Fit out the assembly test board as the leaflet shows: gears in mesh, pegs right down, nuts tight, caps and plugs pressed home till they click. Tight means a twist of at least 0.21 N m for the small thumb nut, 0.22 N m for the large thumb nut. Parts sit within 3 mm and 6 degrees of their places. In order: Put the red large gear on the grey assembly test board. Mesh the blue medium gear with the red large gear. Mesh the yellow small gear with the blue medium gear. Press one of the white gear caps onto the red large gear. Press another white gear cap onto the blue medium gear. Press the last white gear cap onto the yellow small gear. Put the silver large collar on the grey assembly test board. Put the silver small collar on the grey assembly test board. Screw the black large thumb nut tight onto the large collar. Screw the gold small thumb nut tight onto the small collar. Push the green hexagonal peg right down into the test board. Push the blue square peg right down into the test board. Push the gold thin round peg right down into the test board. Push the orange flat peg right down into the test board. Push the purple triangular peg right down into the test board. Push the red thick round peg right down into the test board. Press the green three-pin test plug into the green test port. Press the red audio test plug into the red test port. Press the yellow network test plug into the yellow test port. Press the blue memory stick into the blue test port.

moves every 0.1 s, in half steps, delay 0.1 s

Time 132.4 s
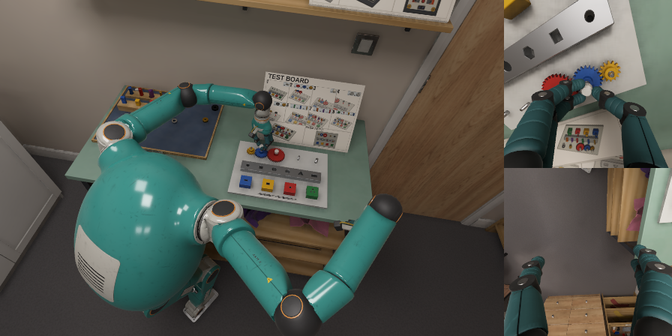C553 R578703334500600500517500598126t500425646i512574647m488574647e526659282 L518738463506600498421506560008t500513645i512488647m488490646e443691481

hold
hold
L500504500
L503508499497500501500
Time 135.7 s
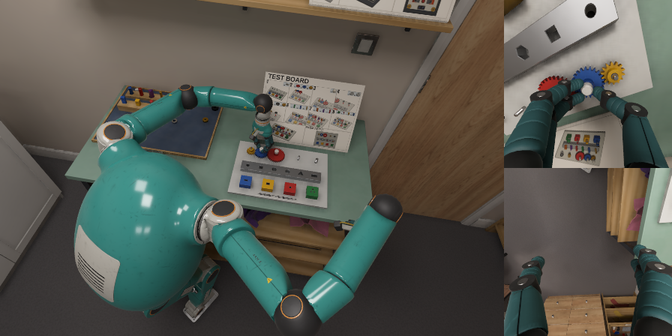C553 R578703334500600500517500598126t500425646i512574647m488574647e526659282 L519742463506600497421506560013t500516646i512485647m488487647e443693480

hold
Li500497500
hold
L500498500i500500499
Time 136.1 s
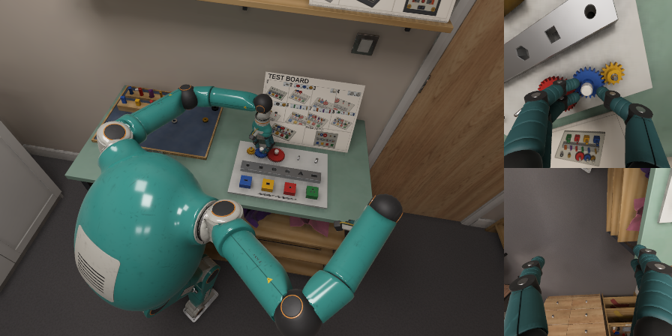C553 R578703334500600500517500598126t500425646i512574647m488574647e526659282 L519742463506600497421506560025t500522646i512479647m488480647e443693480

L499480502
L493462505
L462458525500498500500
L429466546502496501500
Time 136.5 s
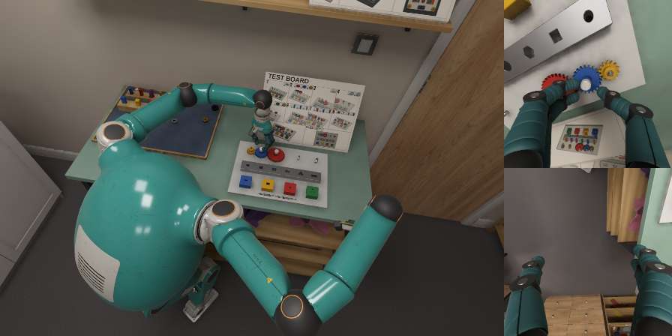C553 R578703334500600500517500598126t500425646i512574647m488574647e526659282 L517736464506600497421506560025t500522646i512479646m488479647e443691481

L406478560502490501500
L396486566504488500500
L393494567504486500500
L393498567504484502500
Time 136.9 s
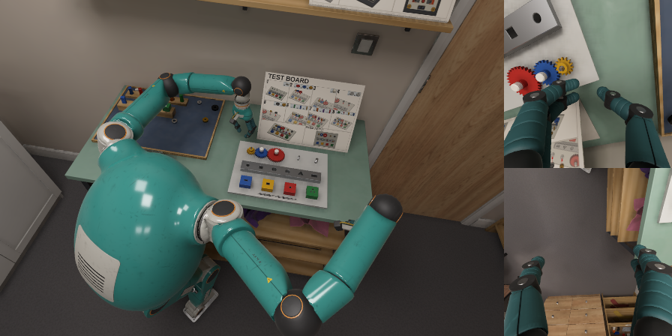C553 R578703334500600500517500598126t500425646i512574647m488574647e526659282 L496732477506600500416505554026t500522646i512479646m488479647e424689492

L394500570504484502500
L394500570504486500500
L393500567504486500500
L393500567504484500500
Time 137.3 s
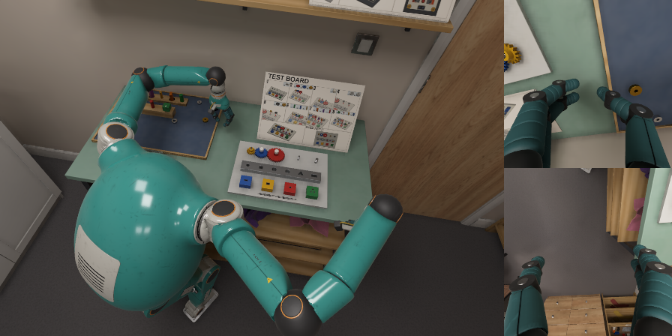C553 R578703334500600500517500598126t500425646i512574647m488574647e526659282 L472732492506600504410504544026t500522646i512479646m488479647e398689498

L395500568504484500500
L395500568504486500500
L395500568504486500500
L393500567504484500500
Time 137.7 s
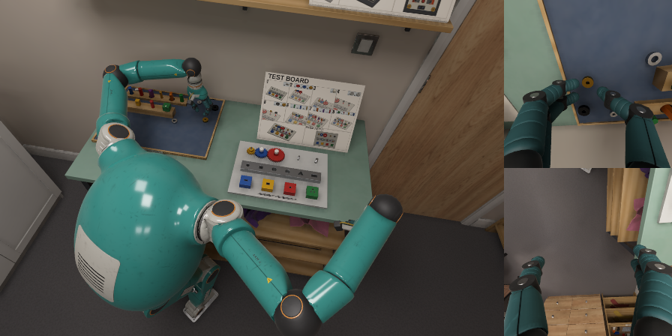C553 R578703334500600500517500598126t500425646i512574647m488574647e526659282 L445732509506599509405503532026t500522646i512479646m488479647e368684494

L393500567504484500500
L392500569505484498500
L395500568505484498500
L392500569505486498500
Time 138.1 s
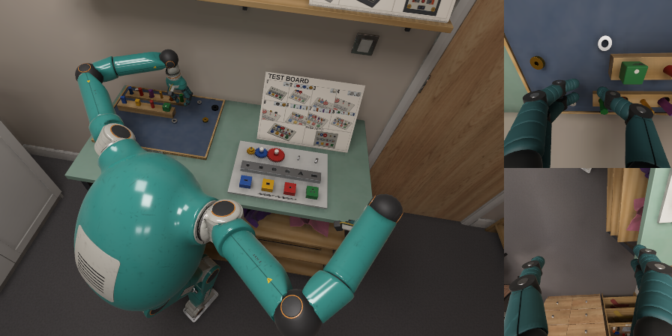C553 R578703334500600500517500598126t500425646i512574647m488574647e526659282 L424731522506599513402503522026t500522646i512479646m488479647e353679487

L394500570505486498500
L395500568504484497500
L393500567504484497500
L392500569505484498500
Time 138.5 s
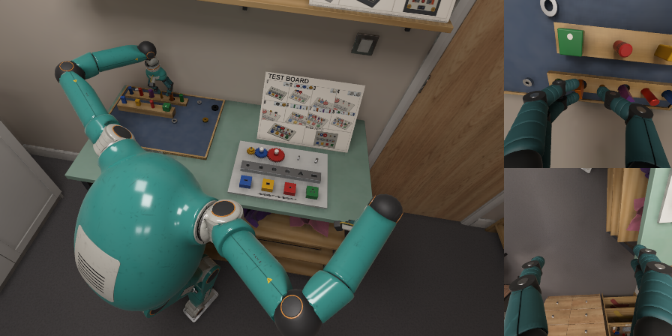C553 R578703334500600500517500598126t500425646i512574647m488574647e526659282 L400731537506598516401504511026t500522646i512479646m488479647e342671478

L395504568505486498500
L395510568505486498500
L396516566505486498500
L403522561505488498500
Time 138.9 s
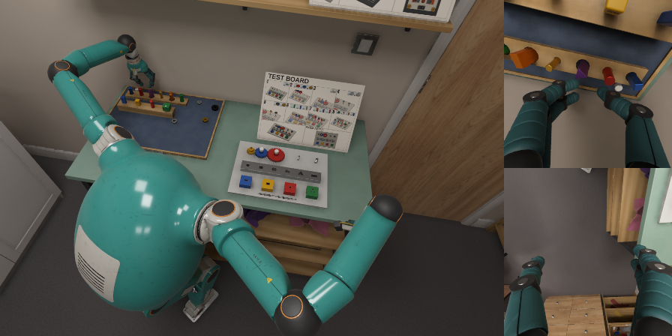C553 R578703334500600500517500598126t500425646i512574647m488574647e526659282 L376733552506598520400506500026t500522646i512479646m488479647e339668474

L427532547
L451538531503498499500
L475530516502498501500
L490520506
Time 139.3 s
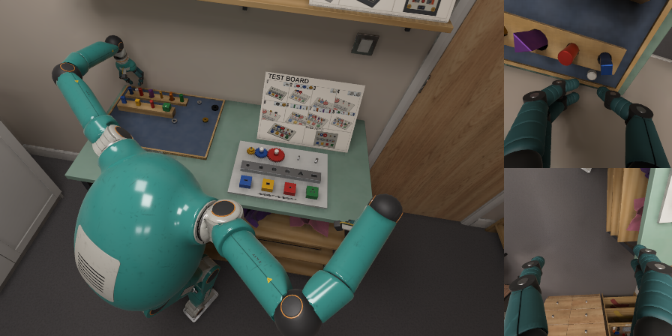C553 R578703334500600500517500598126t500425646i512574647m488574647e526659282 L361740561506597522400507496026t500522646i512479646m488479647e340672476

L499510502
L499504502
L500502500
hold
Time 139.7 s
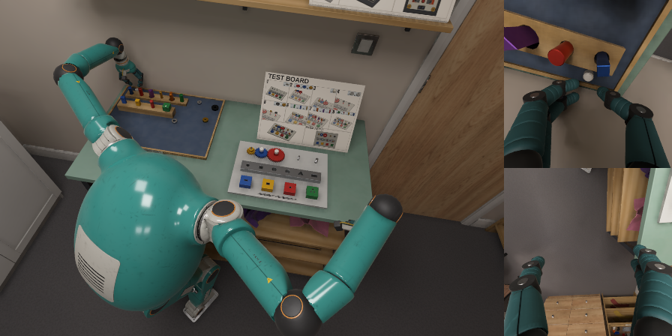C553 R578703334500600500517500598126t500425646i512574647m488574647e526659282 L361742562505597523400507495026t500522646i512479646m488479647e341673477

hold
L502512501
L503524499
L503530499
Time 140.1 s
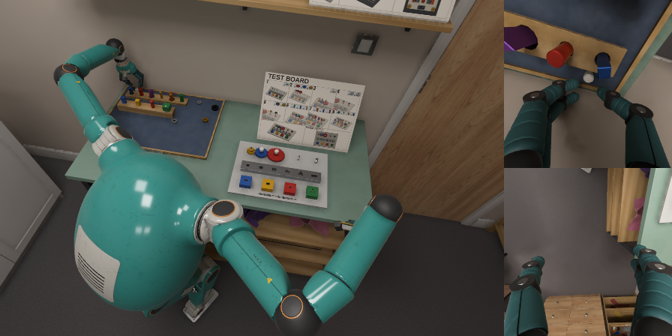C553 R578703334500600500517500598126t500425646i512574647m488574647e526659282 L361744562505597523400507495026t500522646i512479646m488479647e341674477

L502528501
L500520500
L500512500
L500506500
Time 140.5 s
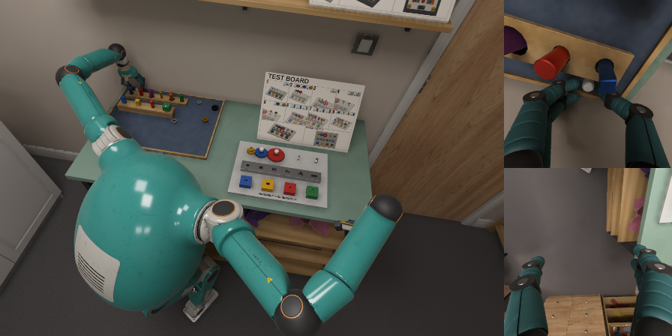C553 R578703334500600500517500598126t500425646i512574647m488574647e526659282 L361749562505597523400507495026t500522646i512479646m488479647e341675478

L500504500
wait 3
L501504498t500495500i500505500m500505500
L501502498
L501502498t500494500m500505500
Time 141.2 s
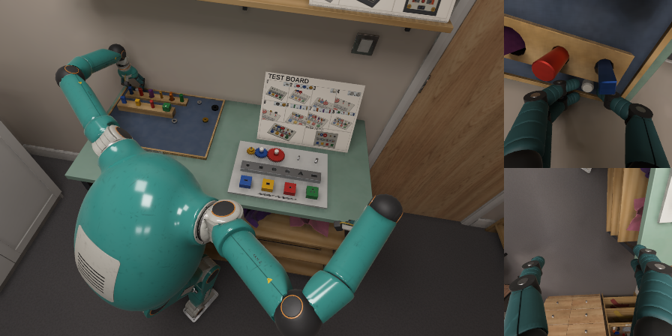C553 R578703334500600500517500598126t500425646i512574647m488574647e526659282 L361749562505597523400506495022t500520646i512481646m488481647e341675478

Lt500499500i500501500m500501500
Lt500495498i500503499m500504499
Lt500491496i500507498m500507497
Lt500487495i500510497m500510496
